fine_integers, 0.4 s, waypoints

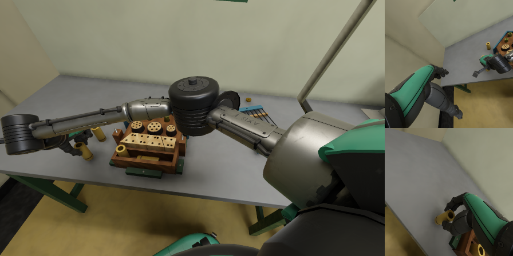R 530 133 75, 2 -2 -100, 97 -24 2, 23, tips 15 29 124, 24 67 125, 6 67 125, -10 43 56, -22 41 51. L 410 331 396, 0 0 -100, -99 16 0, 96, tips 15 12 123, 21 -106 124, 4 -106 125, -13 -107 122, -28 -104 102. Base. Head -28 43. Camera 114 -38 505, 58 -34 -74, -46 -88 4
53005,13347,7457,24586,19190,59,2263,1513,2925,12389,2384,6655,12472,643,6723,12491,-1004,4309,5564,-2179,4138,5085,40966,33083,39643,-20318,23948,-49,9600,1507,1202,12308,2109,-10567,12423,400,-10620,12530,-1253,-10690,12154,-2813,-10437,10222,0,0,0,-4859,7499

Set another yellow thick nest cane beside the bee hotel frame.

53062,13434,6926,24583,19190,60,760,1575,4025,12087,2294,6288,12383,646,6116,12290,-1017,4338,5544,-2138,4137,5084,40960,33084,39641,-20319,23945,-45,9600,1506,1202,12308,2108,-10567,12423,400,-10620,12530,-1254,-10690,12154,-2813,-10437,10222,2,-13,-2,-4855,7496
